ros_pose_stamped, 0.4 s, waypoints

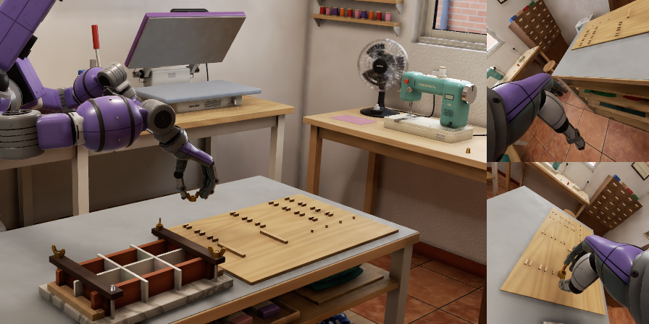R 638 -223 135, 0 0 -100, 86 52 1, 29, tips 15 24 124, 21 71 126, 4 65 124, -12 64 121. L 455 302 121, 0 0 -100, -100 0 0, 96, tips 15 12 123, 21 -106 124, 4 -106 125, -13 -107 122. Base. Camera 729 -1794 654, 1 96 -27, 100 0 4
right_pose: {position: {x: 0.6381, y: -0.2234, z: 0.1351}, orientation: {x: 0.491, y: 0.871, z: 0.003, w: 0.001}}
right_gripper: {position: 0.0293}
right_thumb: {thumb_x: 0.0149, thumb_y: 0.0239, thumb_z: 0.1240}
right_index: {index_x: 0.0209, index_y: 0.0714, index_z: 0.1255}
right_middle: {middle_x: 0.0038, middle_y: 0.0650, middle_z: 0.1243}
right_ring: {ring_x: -0.0125, ring_y: 0.0638, ring_z: 0.1214}
left_pose: {position: {x: 0.4551, y: 0.3017, z: 0.1212}, orientation: {x: 0.708, y: -0.707, z: -0.001, w: 0.001}}
left_gripper: {position: 0.0960}
left_thumb: {thumb_x: 0.0150, thumb_y: 0.0120, thumb_z: 0.1231}
left_index: {index_x: 0.0211, index_y: -0.1056, index_z: 0.1242}
left_middle: {middle_x: 0.0040, middle_y: -0.1062, middle_z: 0.1253}
left_ring: {ring_x: -0.0126, ring_y: -0.1069, ring_z: 0.1215}
base: {forward: 0.0000, left: 0.0000, turn_left: 0.000}

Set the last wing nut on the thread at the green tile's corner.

right_pose: {position: {x: 0.6116, y: -0.3144, z: 0.1352}, orientation: {x: 0.701, y: 0.713, z: 0.001, w: -0.001}}
right_gripper: {position: 0.0144}
right_thumb: {thumb_x: 0.0179, thumb_y: 0.0329, thumb_z: 0.1230}
right_index: {index_x: 0.0209, index_y: 0.0604, index_z: 0.1235}
right_middle: {middle_x: 0.0037, middle_y: 0.0656, middle_z: 0.1240}
right_ring: {ring_x: -0.0125, ring_y: 0.0637, ring_z: 0.1214}
left_pose: {position: {x: 0.4553, y: 0.3017, z: 0.1212}, orientation: {x: 0.708, y: -0.707, z: -0.001, w: 0.000}}
